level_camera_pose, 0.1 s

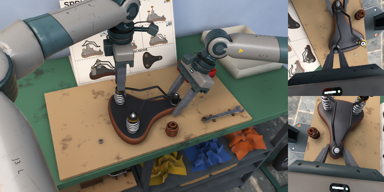R 145 643 566, -39 91 -16, -37 0 93, 55. L -33 546 559, 0 100 0, 24 0 -97, 20. Base. Camera 676, 5 73 68, 100 -8 0
R536661391461591484463500593055 L492637390500600500524500403020 B500500500

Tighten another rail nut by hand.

R536661391461591484463500593045 L492637390500600500574500432020
